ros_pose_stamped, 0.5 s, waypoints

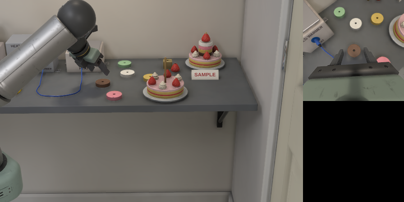R 620 179 68, 61 9 -79, 16 -99 0, 64. Camera -398 -1152 733, 63 65 -43, 72 -70 -1
pose: {position: {x: 0.6200, y: 0.1789, z: 0.0675}, orientation: {x: -0.942, y: -0.075, z: -0.327, w: 0.023}}
gripper: {position: 0.0637}

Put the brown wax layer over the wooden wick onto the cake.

pose: {position: {x: 0.6369, y: 0.1801, z: 0.0234}, orientation: {x: -0.942, y: -0.073, z: -0.327, w: 0.023}}
